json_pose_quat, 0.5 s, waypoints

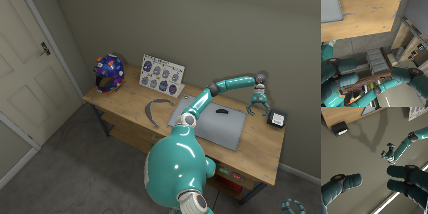R 564 -197 1061, 2 100 -2, -92 3 39, 34, tips 0 -26 130, 12 25 130, -12 25 131. L 519 295 1138, 1 -65 -76, 84 -40 36, 45, tips 0 32 130, 12 -30 131, -12 -30 131. Base. Camera -74 -445 2211, -3 62 -79, 100 -1 -5
{"right": {"position": [0.564, -0.197, 1.061], "rotation": [0.395, -0.388, 0.599, 0.578], "gripper": 0.034, "thumb": [0.000, -0.026, 0.130], "index": [0.012, 0.025, 0.130], "middle": [-0.012, 0.025, 0.131]}, "left": {"position": [0.519, 0.295, 1.138], "rotation": [0.309, 0.821, 0.452, -0.162], "gripper": 0.045, "thumb": [0.000, 0.032, 0.130], "index": [0.012, -0.030, 0.131], "middle": [-0.012, -0.030, 0.131]}, "base": [0.000, 0.000, 0.000]}

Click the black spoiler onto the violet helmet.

{"left": {"position": [0.458, 0.426, 1.022], "rotation": [0.267, 0.937, 0.215, -0.064]}}
